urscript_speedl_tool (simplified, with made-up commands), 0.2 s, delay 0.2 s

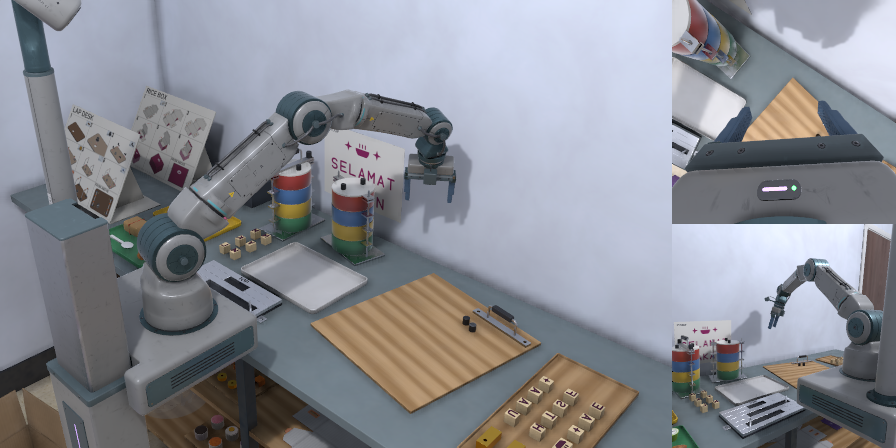R 243 809 1664, 4 96 29, 99 0 -13, 96. Base. Camera 1091, 0 47 88, 100 -1 0

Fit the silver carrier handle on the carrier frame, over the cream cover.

speedl(in_tool([-0.139, 0.208, -0.005, -0.19, 0.07, 0.61]), a=5)
rq_move(31)
set_base([0.000, 0.000, 0.00])
